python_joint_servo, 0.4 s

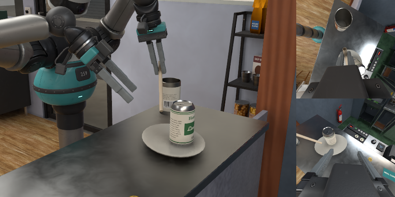R joints -47 109 66 111 -77 58 -173, 468 -218 1419, 59 37 -72, 54 -84 1, 80. L joints 144 3 -126 83 -43 84 -7, 401 10 1419, 12 21 -97, 88 43 20, 10. Torso joints 504. Camera 997 -873 1679, -56 77 -31, 81 59 1
right.servo_j([-0.813, 1.896, 1.157, 1.942, -1.343, 1.011, -3.020])
right.gripper.move(0.080)
left.servo_j([2.519, 0.047, -2.207, 1.445, -0.753, 1.460, -0.120])
left.gripper.move(0.010)
torso.move(0.504)

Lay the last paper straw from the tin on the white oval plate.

right.servo_j([-0.813, 1.895, 1.157, 1.943, -1.343, 1.012, -3.020])
left.servo_j([2.486, 0.102, -2.229, 1.618, -0.806, 1.087, 0.144])
left.gripper.move(0.008)
